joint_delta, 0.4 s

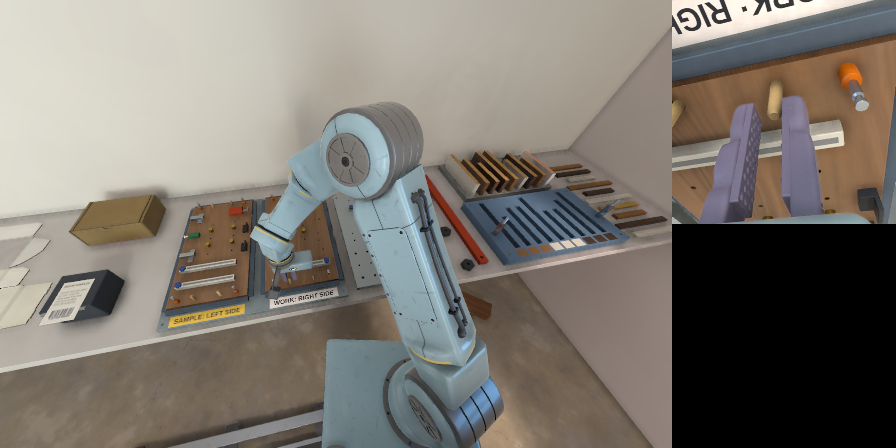R joints -33 34 22 119 -30 37 48, 333 335 49, -4 0 -100, -21 98 1, 14. Torso joints 487. Base. Head 2 49. Camera 17 186 655, 65 2 -76, 3 -100 0

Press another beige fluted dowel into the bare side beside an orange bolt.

R492479486518491484516487 B500500500 E500500
